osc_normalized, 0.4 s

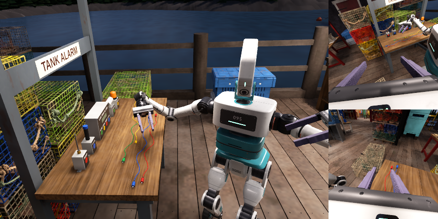R 390 -462 200, 57 66 -49, 74 -67 -4, 54. L 409 294 420, 35 -81 -47, -93 -34 -10, 128. Base. Camera 1314 331 912, -73 -52 -43, -57 82 -4

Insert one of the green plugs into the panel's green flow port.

[0.255, -0.412, -0.350, -0.091, 0.054, -0.238, 0.15, 0.000, 0.000, 0.000, 0.000, 0.000, 0.000, -1.00, 0.000, 0.000, 0.000]
